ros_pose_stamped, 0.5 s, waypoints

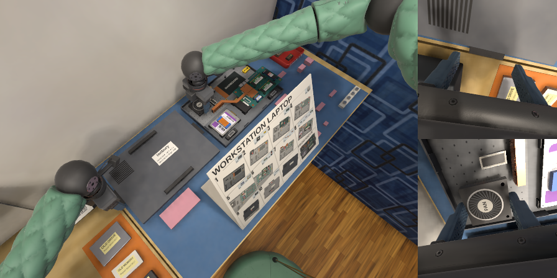R 791 -325 41, -1 0 -100, -100 -1 1, 63. L 730 115 67, 0 0 -100, -100 0 0, 80. Base. Camera 401 -6 793, 31 -29 -90, -71 -70 -2
right_pose: {position: {x: 0.7912, y: -0.3250, z: 0.0414}, orientation: {x: 0.710, y: -0.704, z: -0.003, w: 0.001}}
right_gripper: {position: 0.0625}
left_pose: {position: {x: 0.7297, y: 0.1148, z: 0.0674}, orientation: {x: -0.707, y: 0.707, z: -0.001, w: 0.001}}
left_gripper: {position: 0.0801}
base: {forward: 0.0000, left: 0.0000, turn_left: 0.000}

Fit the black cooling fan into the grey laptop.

right_pose: {position: {x: 0.7912, y: -0.3257, z: 0.0335}, orientation: {x: 0.710, y: -0.704, z: -0.003, w: 0.001}}
right_gripper: {position: 0.0505}
